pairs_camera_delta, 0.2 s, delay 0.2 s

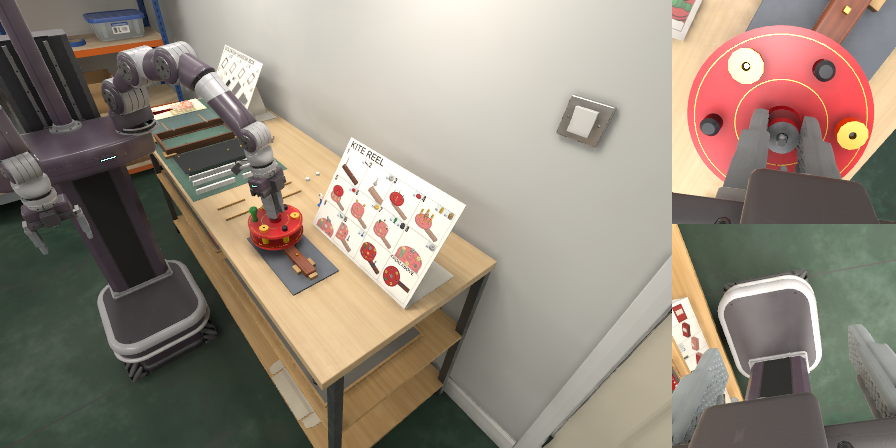R -719 43 974, -1 77 64, -80 37 -46, 94. L -174 -37 1049, 14 81 56, -52 54 -66, 25. Base. Camera 755, 0 -77 -64

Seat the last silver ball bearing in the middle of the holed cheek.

R: position x=+1 y=+0 z=+0 | L: position x=+0 y=-2 z=-1 rotation rx=+0.0 ry=-0.1 rz=+0.2 grip=-24 | base forward=+0 left=+0 turn_left=+0.0
